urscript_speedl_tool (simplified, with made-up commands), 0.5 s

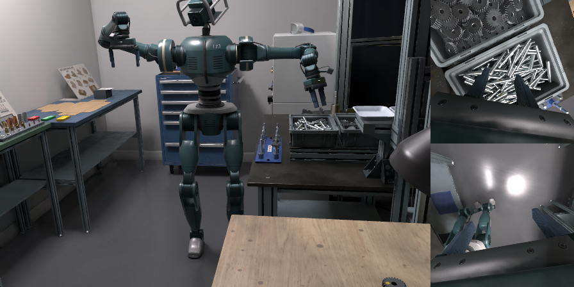R -438 183 1879, 0 100 0, -100 0 6, 110. L 469 387 1755, 21 94 -27, -75 -2 -66, 49. Base. Camera 1410, -1 30 95, 100 4 0

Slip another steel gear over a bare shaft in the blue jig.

right: speedl(in_tool([0.000, 0.000, 0.000, 0.00, 0.00, 0.00]), a=5)
right: rq_move(0)
left: speedl(in_tool([0.090, -0.235, 0.051, -0.39, 0.12, 0.83]), a=5)
left: rq_move(142)
set_base([0.000, 0.000, 0.000])
